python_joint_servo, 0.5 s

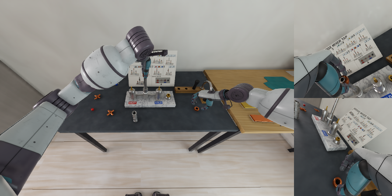R joints 77 79 -74 111 81 -35 -9, 624 -375 836, 3 2 -100, 77 63 3, 46, tips 21 25 153, 34 91 155, 9 91 154. L joints 85 26 -54 115 33 -105 62, 716 11 1044, 3 0 -100, -100 -5 -3, 24, tips 21 -33 153, 34 -77 155, 8 -78 154. Torso joints 459. Base. Head 0 50. Camera 204 0 1412, 64 0 -77, 0 -100 0
right.servo_j([1.347, 1.373, -1.285, 1.946, 1.410, -0.604, -0.155])
right.gripper.move(0.046)
right.move_thumb(0.021, 0.025, 0.153)
right.move_index(0.034, 0.091, 0.155)
right.move_middle(0.009, 0.091, 0.154)
left.servo_j([1.486, 0.455, -0.942, 2.001, 0.570, -1.840, 1.090])
left.gripper.move(0.024)
left.move_thumb(0.021, -0.033, 0.153)
left.move_index(0.034, -0.077, 0.155)
left.move_middle(0.008, -0.078, 0.154)
torso.move(0.459)
base.move(0.000, 0.000, 0.000)
head.move(0.002, 0.871)

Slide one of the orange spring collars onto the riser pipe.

right.servo_j([1.346, 1.372, -1.286, 1.943, 1.412, -0.602, -0.157])
right.move_index(0.034, 0.090, 0.155)
left.servo_j([1.311, 0.536, -0.844, 2.040, 0.593, -1.578, 1.153])
left.gripper.move(0.009)
left.move_thumb(0.022, -0.045, 0.150)
left.move_index(0.033, -0.071, 0.153)
left.move_middle(0.009, -0.074, 0.153)
